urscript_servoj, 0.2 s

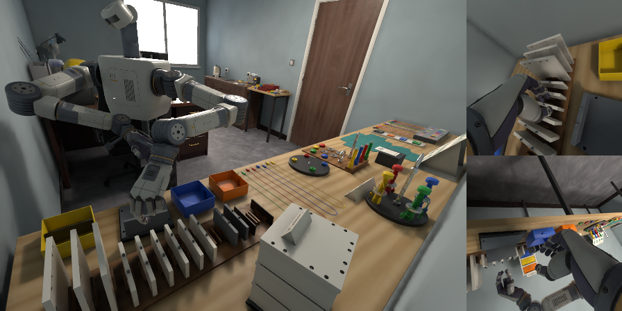R joints 80 -2 -116 119 -3 -51 -37, 341 239 910, 73 68 1, -48 52 -71, 27, tips 15 26 125, 21 67 125, 4 68 125, -12 69 122, -28 71 109. L joints 66 72 -68 93 67 -56 27, 597 438 916, -1 0 -100, -100 -3 1, 17, tips 15 -31 125, 23 -63 126, 6 -63 126, -10 -40 66, -21 -39 59. Torso joints 661. Base. Camera 956 738 1314, -87 -21 -44, -27 96 8
servoj([1.4028, -0.0272, -2.0256, 2.0690, -0.0554, -0.8953, -0.6371]) # right
rq_move(183) # right
set_thumb([0.015, 0.026, 0.125]) # right
set_index([0.021, 0.067, 0.125]) # right
set_middle([0.004, 0.068, 0.125]) # right
set_ring([-0.012, 0.069, 0.122]) # right
set_little([-0.028, 0.071, 0.109]) # right
servoj([1.1542, 1.2517, -1.1890, 1.6264, 1.1778, -0.9761, 0.4642]) # left
rq_move(210) # left
set_thumb([0.015, -0.031, 0.125]) # left
set_index([0.023, -0.063, 0.126]) # left
set_middle([0.006, -0.063, 0.126]) # left
set_ring([-0.010, -0.040, 0.066]) # left
set_little([-0.021, -0.039, 0.059]) # left
set_torso([0.661])
set_base([0.000, 0.000, 0.0000])

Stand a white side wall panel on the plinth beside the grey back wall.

servoj([1.4043, -0.0270, -2.0247, 2.0696, -0.0537, -0.8947, -0.6371]) # right
rq_move(184) # right
set_index([0.021, 0.068, 0.126]) # right
set_middle([0.004, 0.068, 0.124]) # right
set_little([-0.027, 0.071, 0.109]) # right
servoj([1.1954, 1.2238, -1.2183, 1.5052, 1.3562, -0.9247, 0.1561]) # left
set_index([0.023, -0.062, 0.126]) # left
set_middle([0.007, -0.063, 0.126]) # left
set_torso([0.660])
set_base([0.000, 0.000, -0.0001])
